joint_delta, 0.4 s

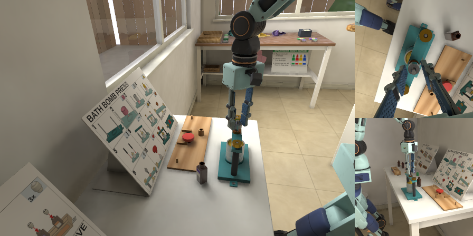R joints 19 10 -11 124 3 46 -157, 355 -182 169, 0 0 -100, 81 58 0, 35. Torso joints 362. Base. Camera 387 431 533, 22 -83 -50, -97 -23 -5

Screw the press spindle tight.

R500500500500500500500465 B500500500
